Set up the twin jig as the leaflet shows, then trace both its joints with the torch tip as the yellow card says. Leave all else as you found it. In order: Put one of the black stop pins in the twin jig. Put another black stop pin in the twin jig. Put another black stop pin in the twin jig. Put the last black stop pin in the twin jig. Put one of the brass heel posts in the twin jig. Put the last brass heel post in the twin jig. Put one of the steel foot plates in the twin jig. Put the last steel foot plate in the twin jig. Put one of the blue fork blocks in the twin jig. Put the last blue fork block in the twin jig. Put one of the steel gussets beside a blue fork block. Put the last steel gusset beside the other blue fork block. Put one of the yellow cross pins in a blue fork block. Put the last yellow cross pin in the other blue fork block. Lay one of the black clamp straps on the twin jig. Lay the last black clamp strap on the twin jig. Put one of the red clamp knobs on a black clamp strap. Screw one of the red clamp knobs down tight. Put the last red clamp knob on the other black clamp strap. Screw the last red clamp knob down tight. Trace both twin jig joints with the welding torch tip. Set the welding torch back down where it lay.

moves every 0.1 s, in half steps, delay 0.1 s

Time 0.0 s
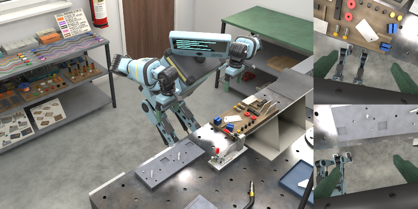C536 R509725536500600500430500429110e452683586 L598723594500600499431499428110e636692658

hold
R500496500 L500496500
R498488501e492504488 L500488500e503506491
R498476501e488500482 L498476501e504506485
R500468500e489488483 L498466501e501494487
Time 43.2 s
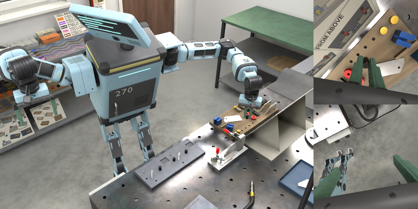C536 R387676474500600500412500453110e342643533 L616758571502600499406502534012e595692645

L410480445
L411482442
L411486442
L409490443e503496433
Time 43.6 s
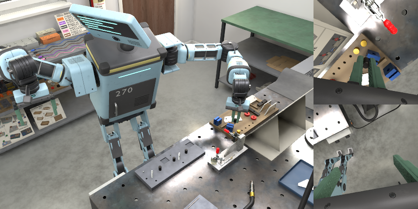C536 R387676474500600500412500453110e342643533 L596753558502600499406502534012e597692635

L410494445
L411494442
L411496442
L409496443
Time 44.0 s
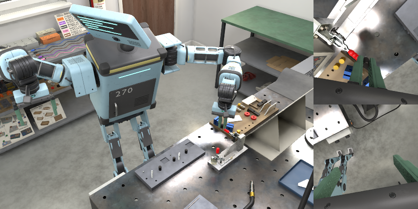C536 R387676473500600500412500453110e342643533 L577752545501600499406502534012e597692619

L409494443e480498412
L411494442e474496411
L411496442e467498411
L409496443e460500411
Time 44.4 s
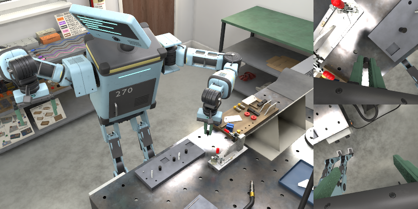C536 R387676473500600500412500453110e342643533 L557751532501600499406501534012e593692599

L411494442e455500415
L411496442e450502415
L411496442e444500420
L409494443e439500423
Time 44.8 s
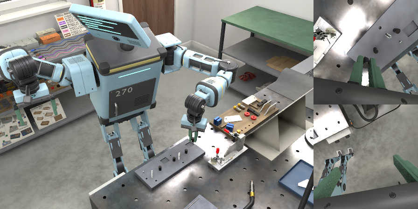C536 R387676473500600500412500453110e342643533 L537750518501600499406501534012e583692580

L409494443e432498427
L412504444e427504431
L411506442e422504437
L409512443e417508440
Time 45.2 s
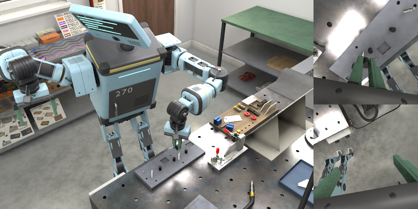C536 R387676474500600500412500453110e342643533 L518749505501600499406501534012e568692563

L411510442e411506446
L411510442e404508451
L413512442498500501500e400506459
L423524450
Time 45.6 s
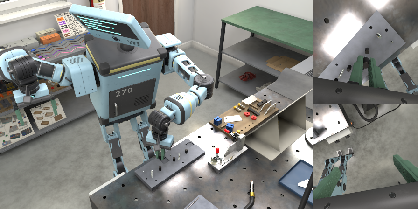C536 R387676473500600500412500453110e342643533 L498751492501600499406501534012e548694550

L437532460
L463550477
L485558488
L499556496
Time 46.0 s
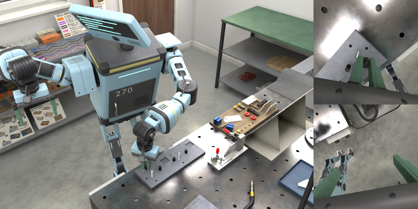C536 R387676473500600500412500453110e342643533 L484759483501600499406501534012e531698545

L502542499
L500522500
hold
hold
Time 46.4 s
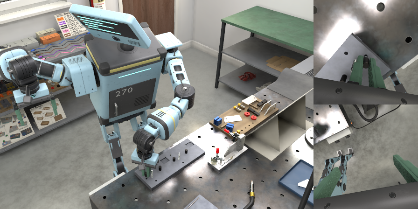C536 R387676473500600500412500453110e342643533 L484768483501600499406501534012e529703545

L503500501
hold
L500504500
L498508501
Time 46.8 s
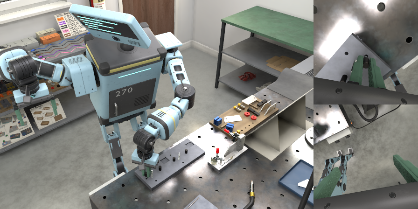C536 R387676473500600500412500453110e342643533 L484768483501600499406501534012e529703545

L498512501
L500512500
L500512500
L500512500
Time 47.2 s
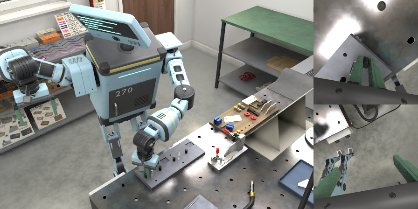C536 R387676473500600500412500453110e342643533 L484770483501600499406501534012e528704545

L500510500
L500510500
L500508500
hold
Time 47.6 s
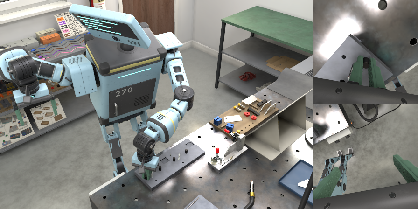C536 R387676474500600500412500453110e342643533 L484773483501600499406501534012e528706545

hold
L500500500
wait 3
L500500500500500500512
hold
hold
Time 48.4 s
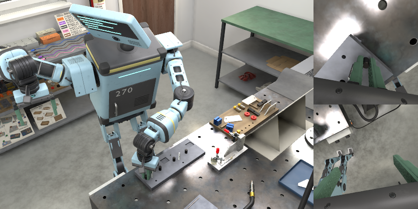C536 R387676474500600500412500453110e342643533 L484773483501600499406501534016e528706545

hold
hold
L500486500
L500466500
L507444503
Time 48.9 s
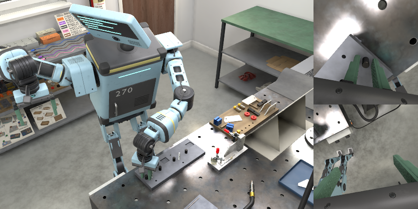C536 R387676473500600500412500453110e342643533 L484770483501600499406501534024e529704545

L516430506500500500508
L544438516500484500500
L572458529501464502500e583476519
L594474536501456502500e598482531
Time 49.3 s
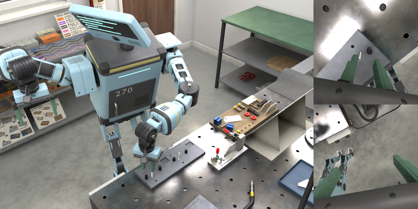C536 R387676473500600500412500453110e342643533 L488758485501600498405501530032e536699546

L600482539502456499500
L599484540502456499500
L598484538501456502500
L598484538501456502500
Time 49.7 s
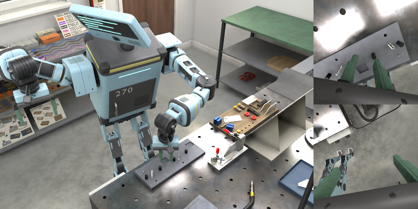C536 R387676473500600500412500453110e342643533 L509753493501600499400501497032e556696554

L598484538502456499500e573488555
L596484539502458499500e567484556
L596482539500458500500e563488561
L597484541500458500500e561492565
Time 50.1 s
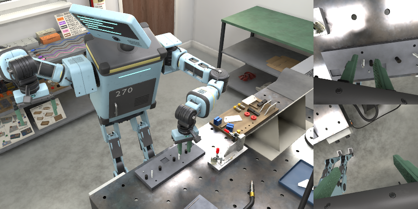C536 R387676473500600500412500453110e342643533 L531750502501600499407500464032e573694567

L596486546501458502500e556494569
L592490551501458502500e551496572
L589490554500456500500e546494575
L587498562502454499500e543498579
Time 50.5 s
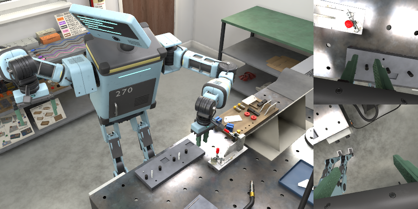C536 R387676473500600500412500453110e342642533 L551746513500600499423499436032e585693583

L583498567502454499500e540498581
L582498568500454500500e534498583
L582498568500456500500e528498585
L580500569500456500500e521496585
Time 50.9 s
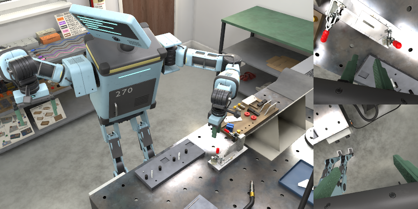C536 R387676473500600500412500453110e342643533 L572745529500600499454499411032e595692606

L578504570501456502500
L579508568500456500500
L579520568502456499500
L574536564502460499500
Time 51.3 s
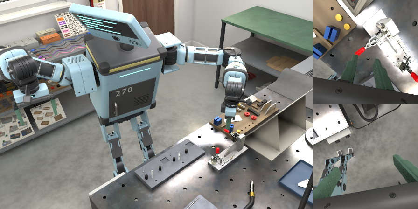C536 R387676474500600500412500453110e342642533 L587746543500600499482499402032e597692620

L569550560500464500500
L559560552500470500500
L549562542500474500500
L531554525500482500500
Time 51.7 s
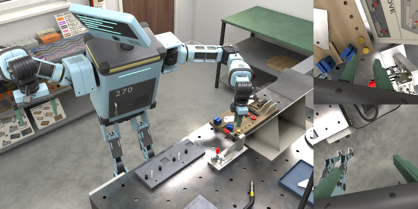C536 R387676474500600500412500453110e342642533 L602756557500600499509499400032e597694633

L512542511
L504526502
L500510500
hold
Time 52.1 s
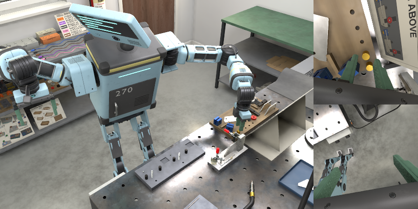C536 R387676473500600500412500453110e342642533 L606766560500600499517499401032e596697635

hold
L500512500
L500526500
L500532500e502502492
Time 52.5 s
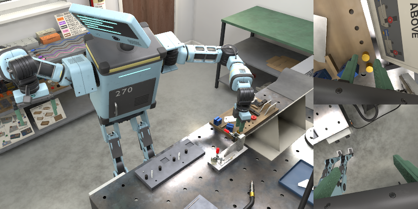C536 R387676474500600500412500453110e342642533 L606768560501600499517499401032e596697635

L500530500
L500520500
L500512500
hold
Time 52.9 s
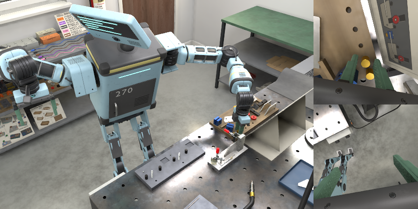C536 R387676473500600500412500453110e342643533 L606773560501600499517499401032e597698634

hold
L500500500500500500468
hold
hold
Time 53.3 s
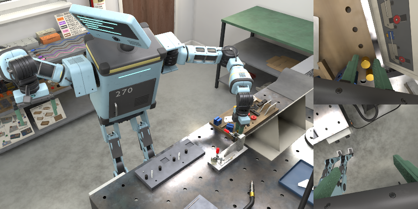C536 R387676473500600500412500453110e342643533 L606774560501600499517499401017e597698634

hold
L500496500
L500480500
L500460500
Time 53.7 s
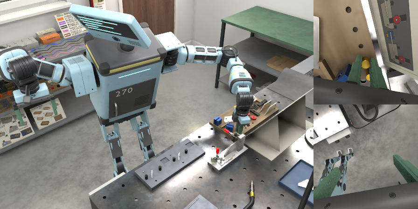C536 R387676473500600500412500453110e342643533 L606773560501600499517499401016e597698634

L499444498
L495434496
L481436489500504500500
L466444477500508500500
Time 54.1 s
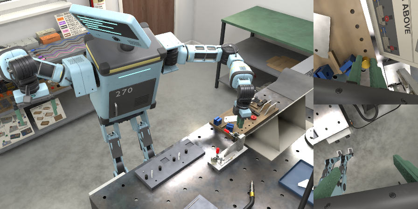C536 R387676474500600500412500453110e342643533 L605760560501600499517499401016e597695636

L441456462502512499500
L423466450503514501500
L414474444501516502500e501494437
L413480442500516500500e498492432
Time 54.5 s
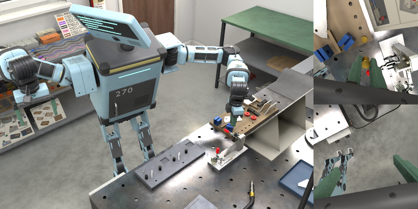C536 R387676474500600500412500453110e342643533 L591751550501600500507500400016e597694629

L411486442500516500500e494498427
L412492444498518501500e489502423
L411496442498518501500e485504421
L411496442500518500500e479502415
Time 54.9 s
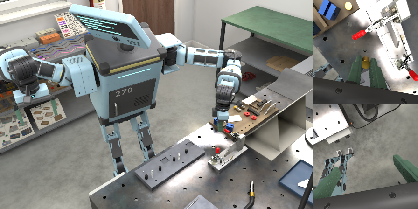C536 R387676473500600500412500453110e342643533 L572749537501600499494499400016e596693613

L411498442500518500500e474502414
L411498442498516501500e468502416
L411504442498516501500
L411508442500518500500
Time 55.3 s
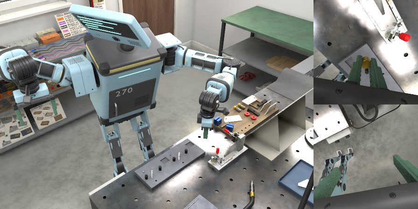C536 R387676473500600500412500453110e342643533 L553748524500600499482499402016e591694594

L412514444500518500500
L416522446500516500500
L427532452498514501500e449514438
L444542463498512501500e457516454
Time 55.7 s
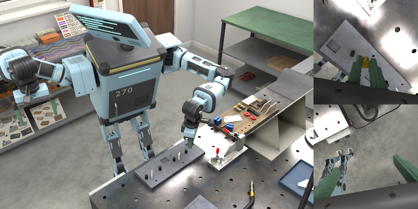C536 R387676473500600500412500453110e342643533 L534753511500600500469500405016e580697576

L467552479e472524473
L487562492e486532490
L498554497
L499540498
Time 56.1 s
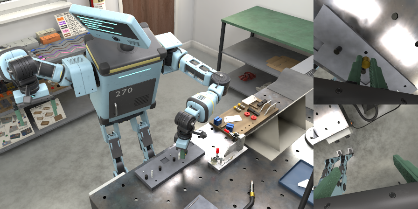C536 R387676473500600500412500453110e342643533 L528764507500600500465500406016e573702569

L500520500
hold
L501500502
hold
